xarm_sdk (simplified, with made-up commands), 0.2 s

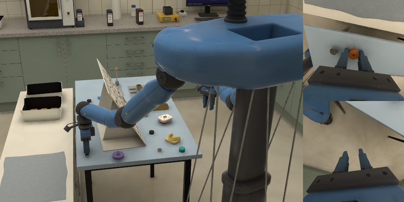R 600 -308 106, 0 0 -100, 94 34 0, 33. L 610 404 13, 0 1 -100, 97 -26 0, 31. Base. Camera -1047 835 1065, 82 -39 -42, -43 -90 0
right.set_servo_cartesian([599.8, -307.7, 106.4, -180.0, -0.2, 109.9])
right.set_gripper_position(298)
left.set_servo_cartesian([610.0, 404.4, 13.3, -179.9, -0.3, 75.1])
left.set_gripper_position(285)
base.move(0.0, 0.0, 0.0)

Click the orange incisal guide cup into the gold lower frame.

right.set_servo_cartesian([599.7, -307.8, 106.4, -180.0, -0.2, 109.9])
left.set_servo_cartesian([609.9, 404.5, 13.8, -179.9, -0.3, 75.1])
left.set_gripper_position(3)
base.move(0.0, 0.2, 0.0)
